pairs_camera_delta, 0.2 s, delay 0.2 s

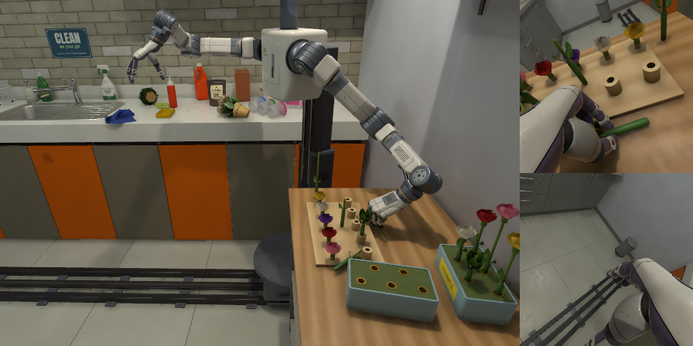R -441 -372 1275, 2 89 45, -92 19 -33, 96, tips 15 -12 123, 21 106 124, 4 106 125, -13 107 122, -28 104 102. L 393 163 1114, -1 74 67, 99 -7 9, 0, tips 15 -35 124, 17 -57 126, 6 -44 65, -10 -42 57, -21 -41 52. Camera 670, -2 -89 -45

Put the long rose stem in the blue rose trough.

R: rotation rx=+0.0 ry=+0.1 rz=+0.0 | L: position x=+1 y=-36 z=-19 rotation rx=-0.4 ry=-0.3 rz=-0.5 thumb thumb_x=+1 thumb_y=-12 thumb_z=-4 index index_x=+1 index_y=+12 index_z=-5 middle middle_x=+0 middle_y=-1 middle_z=-2 ring ring_x=-1 ring_y=-1 ring_z=-2 little little_x=+0 little_y=-1 little_z=-2
